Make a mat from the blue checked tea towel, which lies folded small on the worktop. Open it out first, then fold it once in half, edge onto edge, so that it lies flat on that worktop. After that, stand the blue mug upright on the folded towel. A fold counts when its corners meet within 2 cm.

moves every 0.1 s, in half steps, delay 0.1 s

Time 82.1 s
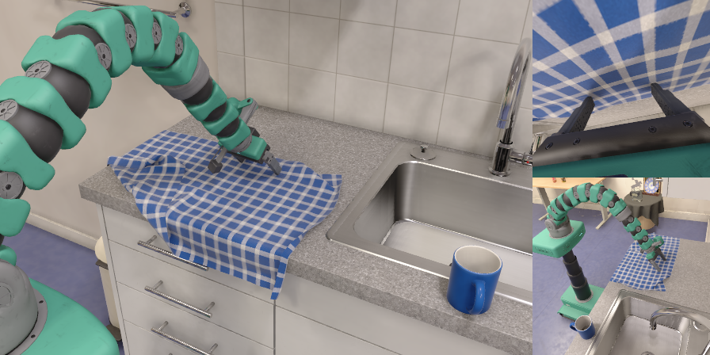C531 R495676557535579550418500557100e452576492

R520502498500498502500
R538502495
R543502491
R537502493500500500500
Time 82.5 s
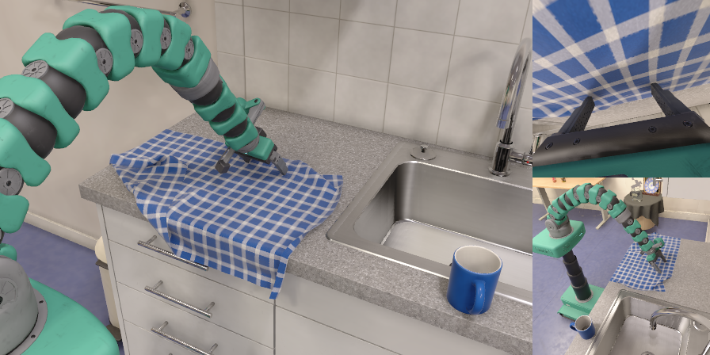C531 R500676557534579551417500556099e457576491

R535504493
R538502495500498500500
R540502494
R542504494
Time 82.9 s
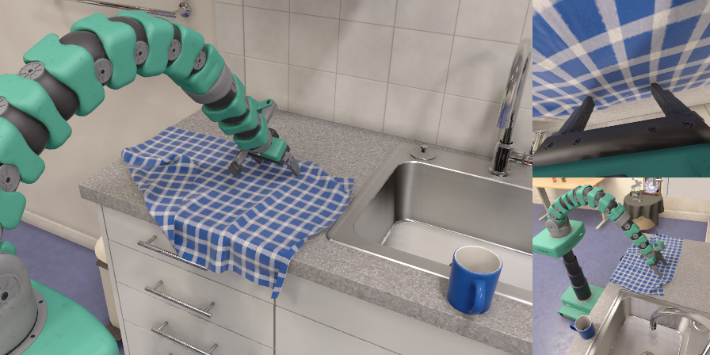C531 R507676556534579551417500555100e463579488

R547504499
R556504505498498500500
R556504513
R553502522500498500500
